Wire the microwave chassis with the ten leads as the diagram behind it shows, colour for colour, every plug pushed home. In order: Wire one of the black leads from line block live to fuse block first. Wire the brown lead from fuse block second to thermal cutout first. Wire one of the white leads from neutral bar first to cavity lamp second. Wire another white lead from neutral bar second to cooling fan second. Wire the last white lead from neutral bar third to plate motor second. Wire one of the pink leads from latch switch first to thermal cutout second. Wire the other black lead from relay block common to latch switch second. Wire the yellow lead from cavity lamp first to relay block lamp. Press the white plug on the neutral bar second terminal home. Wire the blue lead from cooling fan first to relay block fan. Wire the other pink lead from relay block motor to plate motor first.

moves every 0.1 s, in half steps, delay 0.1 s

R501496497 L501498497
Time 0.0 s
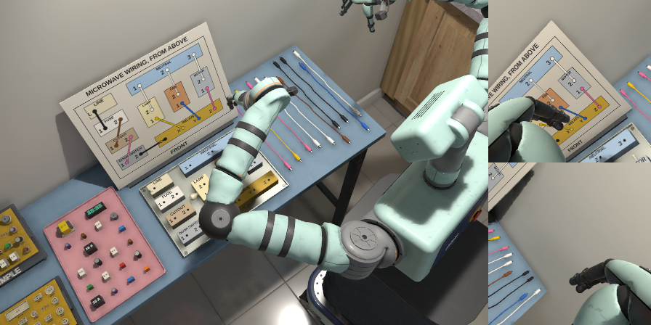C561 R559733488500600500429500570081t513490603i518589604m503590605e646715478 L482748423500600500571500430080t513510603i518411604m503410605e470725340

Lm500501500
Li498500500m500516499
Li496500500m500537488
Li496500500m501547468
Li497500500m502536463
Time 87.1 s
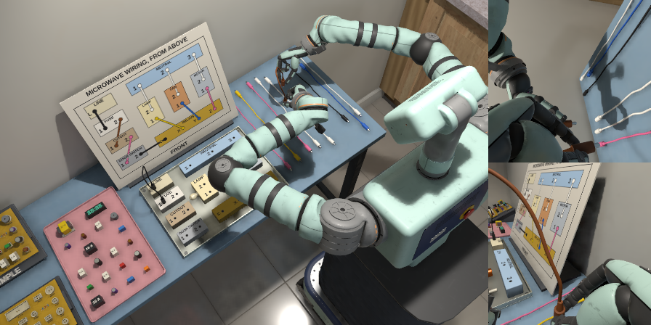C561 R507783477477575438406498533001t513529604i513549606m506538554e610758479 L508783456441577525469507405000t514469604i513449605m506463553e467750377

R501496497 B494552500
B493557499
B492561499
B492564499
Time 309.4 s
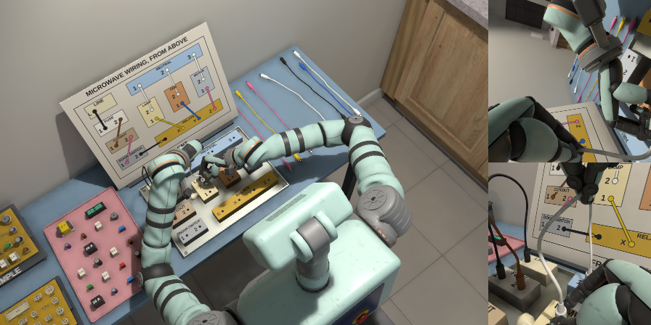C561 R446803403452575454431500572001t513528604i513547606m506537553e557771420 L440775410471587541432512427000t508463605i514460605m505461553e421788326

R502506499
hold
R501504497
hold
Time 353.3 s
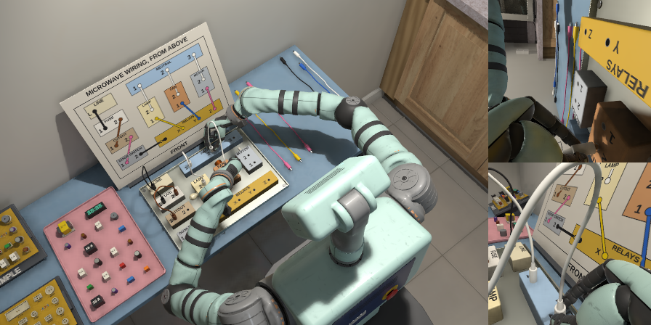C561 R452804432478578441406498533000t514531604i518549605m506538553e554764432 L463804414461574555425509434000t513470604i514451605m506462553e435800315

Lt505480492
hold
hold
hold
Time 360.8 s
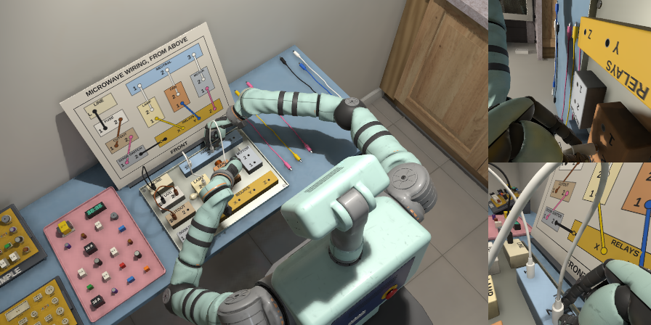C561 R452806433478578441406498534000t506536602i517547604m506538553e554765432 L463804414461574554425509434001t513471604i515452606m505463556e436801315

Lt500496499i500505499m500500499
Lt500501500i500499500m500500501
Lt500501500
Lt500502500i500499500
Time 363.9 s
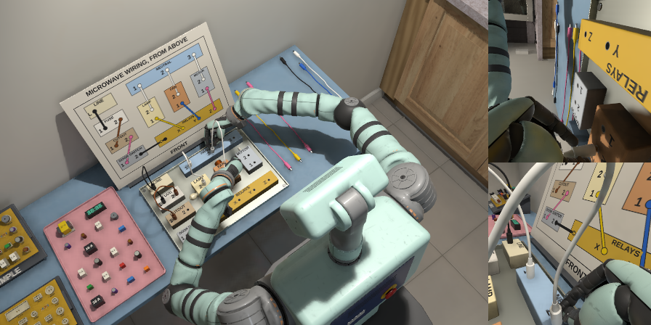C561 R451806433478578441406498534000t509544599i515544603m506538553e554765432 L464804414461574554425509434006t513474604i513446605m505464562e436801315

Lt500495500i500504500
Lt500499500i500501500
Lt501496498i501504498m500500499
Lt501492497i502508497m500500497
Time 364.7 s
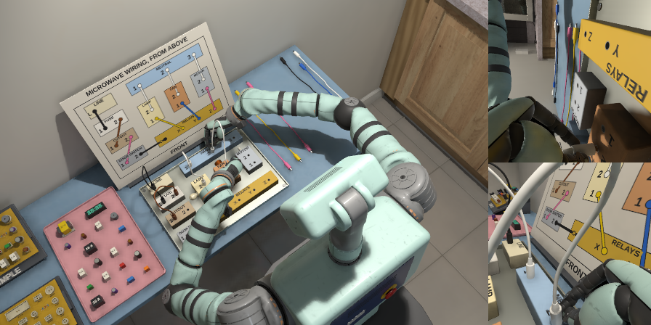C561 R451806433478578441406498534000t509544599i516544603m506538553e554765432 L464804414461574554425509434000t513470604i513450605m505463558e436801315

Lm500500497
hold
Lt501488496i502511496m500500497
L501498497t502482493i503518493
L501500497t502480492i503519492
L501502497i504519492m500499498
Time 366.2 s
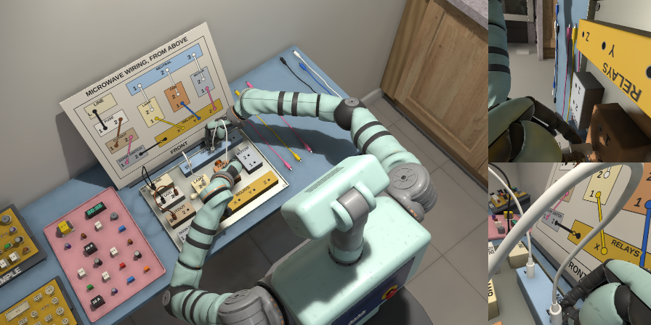C561 R451806433478578441406498534000t509544599i515545603m506538553e554765431 L463804413462574555425510434000t511467603i517450605m505462553e436801314

Lt507487495i501515494
Li502513495
Lt506487495
Li502512495
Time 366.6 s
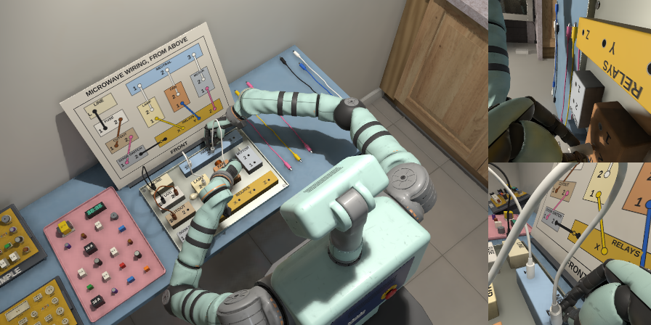C561 R451806433478578441406498534000t509544599i515544603m506538553e554765432 L463804414461574554425509434000t512469604i514450605m505462552e436801315

Lt504490497i501509497
Lt501496499i500503499
Lt500501500i500499500
Lt500501500i500499500
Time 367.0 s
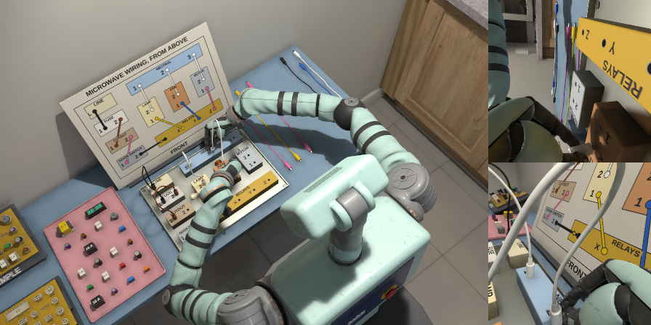C561 R451806433478578441406498534000t509544599i515544603m506538553e554765432 L463804414461574554425509434001t512470604i513450605m505462552e436801315

Lt500502500i500498500
hold
hold
L502492499
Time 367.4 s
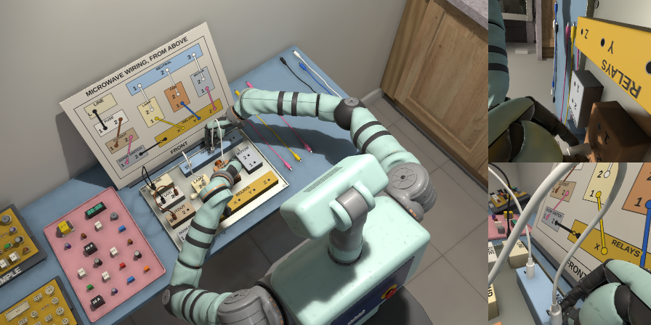C561 R451806433478578441406498534000t509544599i516544603m506538553e554765432 L463805414461574554425509434004t512472604i513448605m505462552e436801315

L502490499t501502500m500500502
Lm500501506
L502496496t500502500m500501504
L502496496i500499500m500501506
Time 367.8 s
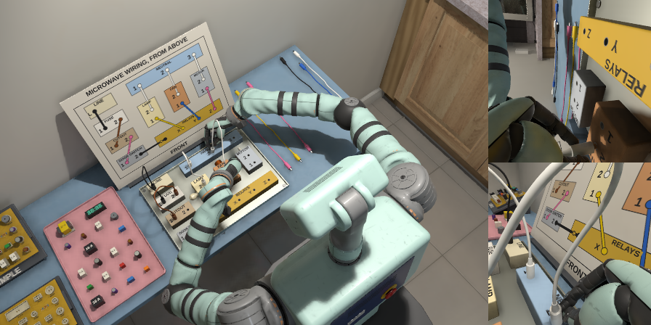C561 R451806433478578441406498534000t509544599i516544603m506538553e554765432 L463804414461574554425509434006t513473604i513447605m505463555e436801315

Lt500501500
Lm500500504
L503496498
L505494497m500500502
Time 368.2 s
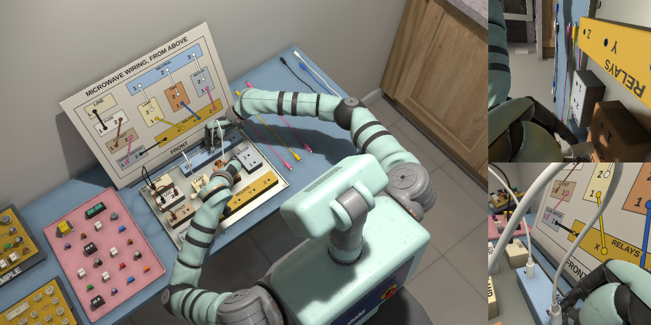C561 R451806433478578441406498534000t509544599i516544603m506538553e554765432 L463804414461574554425509434007t513475604i513446605m506464561e436801315

hold
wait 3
Lt500497500i500502500
Lt500496500i500503500
Lt500496500
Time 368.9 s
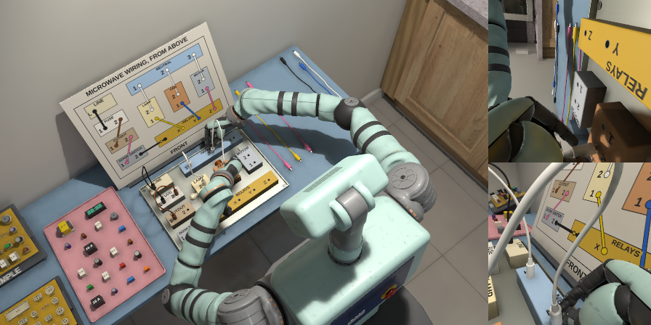C561 R451806433478578441406498534000t509544599i516544603m506538553e554765432 L463804414461574554425509434005t513474604i513447605m506464562e436801315

Lt500496500i500503500
Lt500499500i500504500
Li499500500
Lt500495498i500504498m500500499
Lt501491497i501507497m500500498
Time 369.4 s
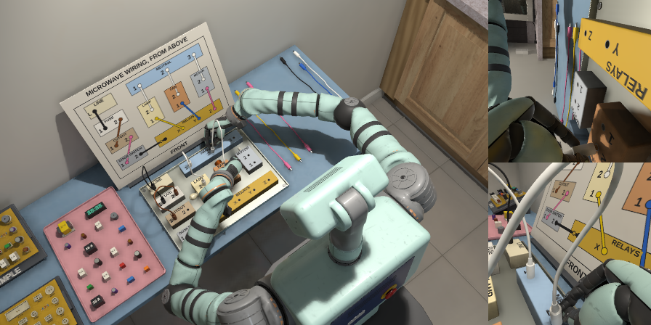C561 R451806433478578441406498534000t509544599i516544603m506538553e554765432 L463804414461574554425509434002t513472605i513449606m506464562e436801315

Lt501489497i502509497m500500497
Lm500500497
Lt501491497m500500497
Li501509497m500500497
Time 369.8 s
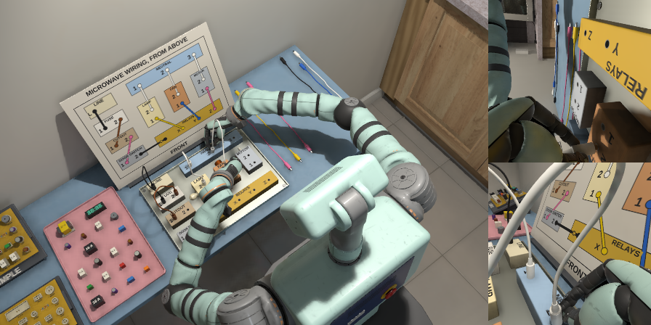C561 R451806433478578441406498534000t509544599i516544603m506538553e554765432 L463804414461574554425509434000t513469604i514450605m506464560e436801315

hold
L502498499t501489496i501512496m500500497
L502500499t502482493i503518493
L501502497t502481492i503519492m500500497
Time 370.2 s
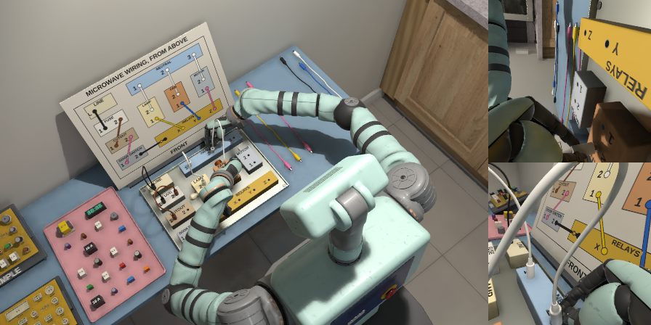C561 R451806433478578441406498534000t509544599i516544603m506538553e554765432 L463804414461574554425509434000t513469604i513450605m506464556e436801315

L501502497
L499504498i500520491m500499498
L499504498t504484493i494514493
L500504500t503495498i496502499
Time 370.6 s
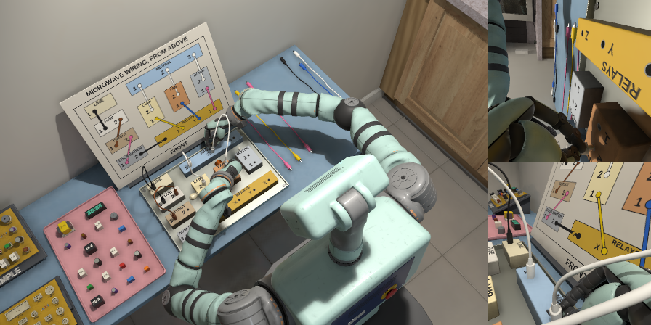C561 R451806433478578441406498534000t509544599i516544603m506538553e554765432 L463805413461574554425509434000t510459600i518461601m506463553e436801314

Lt504500501i498498501m500500501
Lt504511504i498493504m500501510
Li498494504
Li498495503
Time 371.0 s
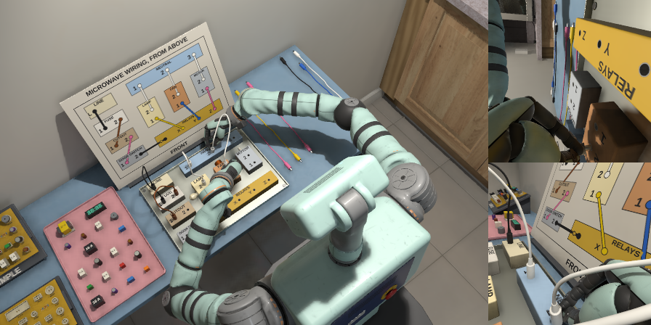C561 R451806433478578442406498534000t509544599i516544603m506538553e554765432 L463805413461574554425509434000t508464602i515461602m506464558e436801314

Lt505506502i498490503
R506500494t505501500i500490496m500500502 Lt503508501i498483501
R506498494t504490503i499501500m500499506 Li499488501
Rt504481505i498510502m499500506
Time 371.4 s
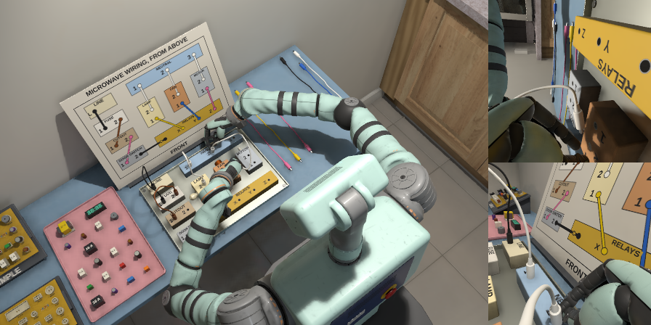C561 R451806433478578441406498534000t508543599i514544603m506538554e554765432 L463805414461574554425509434005t513473604i513448605m506464563e436801314

R505498493t505481505i499511502m499500504 L502496496i500499500
Rt505479506
Rt506477506m500500502
Rt506484503
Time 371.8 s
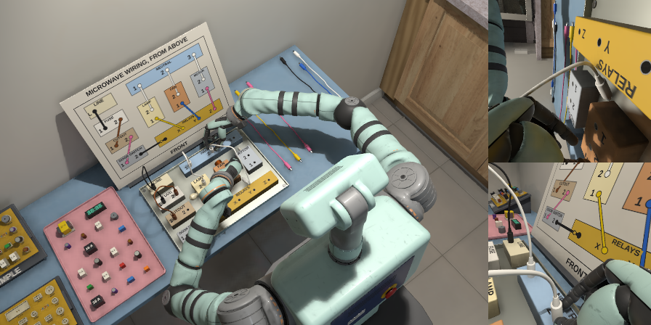C561 R452806432478578441406498533007t511526604i513555605m505537559e554765432 L463805414461574554425509434009t513477604i513445605m506464563e436801314

Rt501497500m500500502
Rt499503500
Rt498506499m500500501 L498498501
Rm500500501
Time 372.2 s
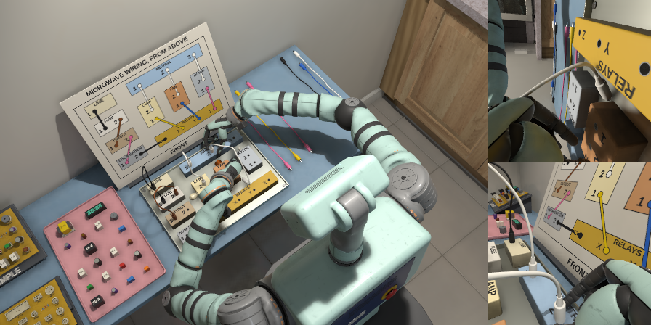C561 R452806432478578441406499533014t514520605i513556605m505537561e554765432 L463805414461574554425509434010t513477604i513445605m506464563e436801314

hold
hold
R507480508 L505482488t500501500i500499500
R511464519 L509464479
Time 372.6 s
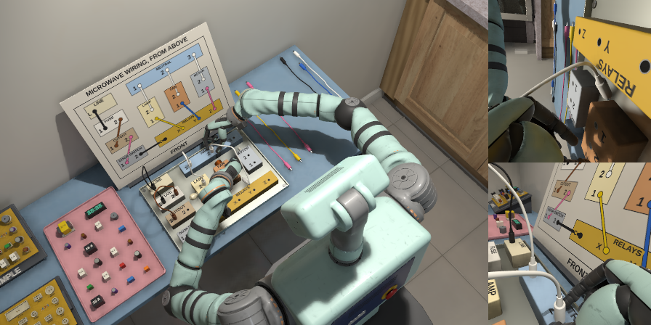C561 R452806432478578441406499533011t513523604i513556605m505537562e554765432 L463805413461574554425509434010t513477604i513445605m506464563e436801314

R517452522 L507450475
R523446521 L507442475
R528444521e519466512 L507438475e484480516
R530442520 L504436475e483476519
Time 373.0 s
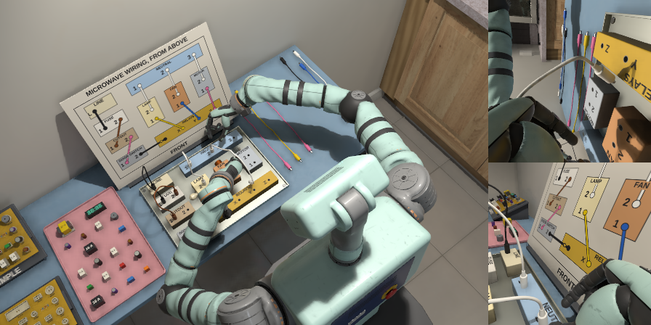C561 R456795437478578441406498533011t513523604i513556605m505537562e557761434 L464794408461574554425509434011t513477604i513444605m506464563e433798315

R531438522 L502434476e477468520
R530440520 L502436478e477464520
R519462510 L501460486
R507486501 L500484496
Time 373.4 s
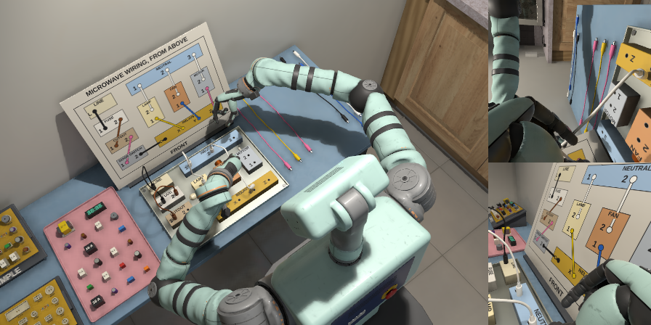C561 R462783442478578442406498533011t513523604i513556605m505537562e563753437 L464781404461574555425509434011t513477604i513444605m506464563e428792319

R502496499
hold
hold
hold
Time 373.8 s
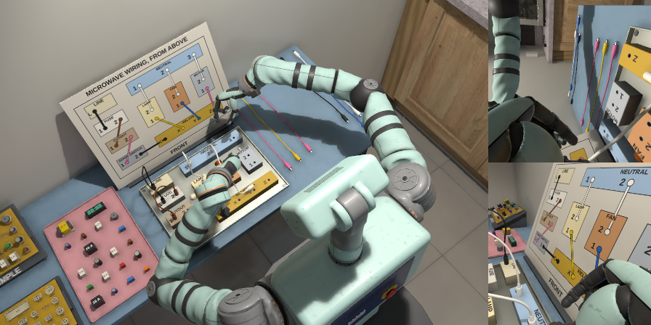C561 R462783442478578441406499533011t513523604i513556605m505537562e564752437 L464780404461574554425509434011t513477604i513444605m506464563e427791319

R506492494 L502490495
R521474481 L493458479
R536456466502500499500 L482428464
R539454459507502496500 L479428459
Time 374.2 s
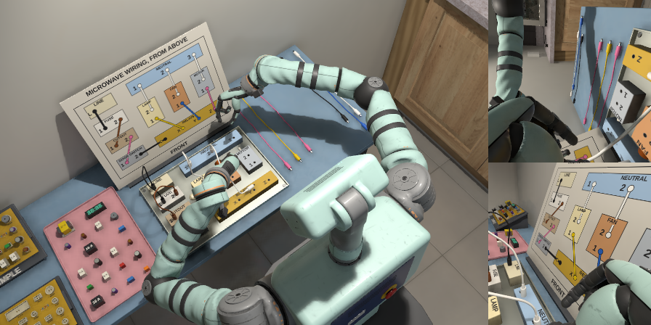C561 R465780440478578442406499534011t513523604i513556605m505537562e566751438 L463774401461574554425509434011t513477604i513444605m506464563e425788319

R534466455512504493500 L478442462e469458485
R527478455516506488500 L476458465e478470481
R524484457520506486500 L473468469e481478474
R518492455525508483500 L473480472e485488469
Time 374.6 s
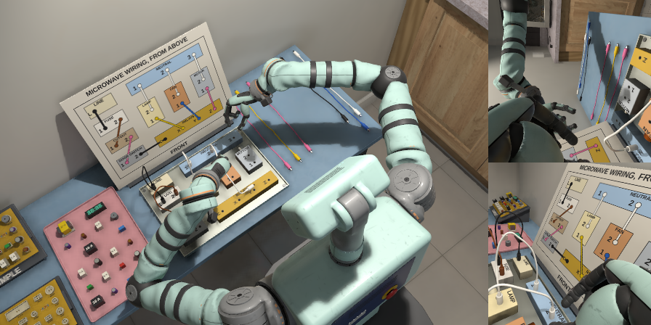C561 R472774431481585451407501537011t513523604i513556605m505537562e576741439 L458763393461574555425509434011t513477604i513444605m506464563e418778316

R514498455529510482500 L474490474e488498467
R511502455530510481500 L474494474e493502467
R511504455530510481500 L475496475
R511504455530510481500 L475496475
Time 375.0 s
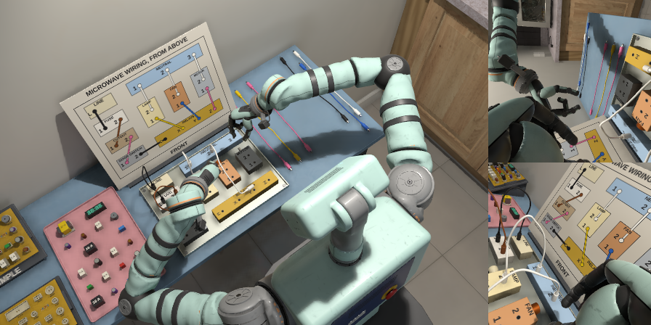C561 R475775422491596472411504545011t513523604i513556605m505537562e575730438 L451761388461574555425509434011t513477604i513444605m506464563e415776309

R513504454530510481500 L475496475
R511504455531510482500 L473496476
R511506455531510482500 L476496477
R511506455530512481500 L476496477e500508472
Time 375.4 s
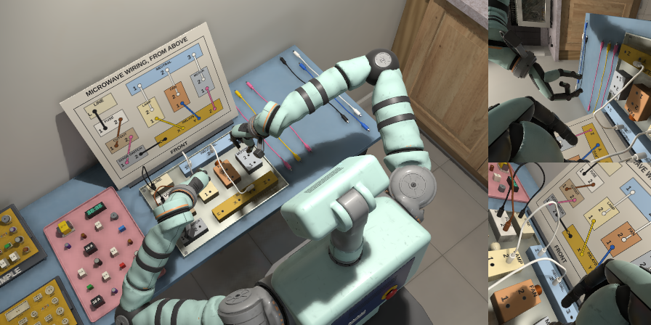C561 R478777413503600496415504553011t513523604i513556605m505537562e565720435 L445761382461574555425509434011t513477604i513444605m506464563e413776300

R512506456530512481500 L475496475e503510473
R512506456530510481500 L475496475
R512510456529510482500 L477496479
R509518463526510485500 L480496481
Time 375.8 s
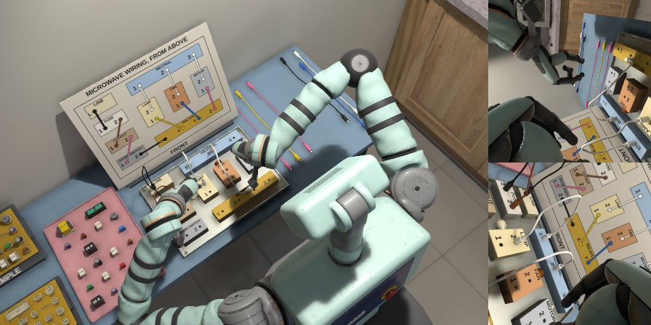C561 R481779404518597518421503561011t513523604i513556605m505537562e550710426 L439761377461574554425509434011t513477604i513444605m506464563e414778293

R507524468521508488500 L484496484
R506530474515506489500 L489496488
R503538480512504493500 L493496492
R499550487507502496500 L498496497
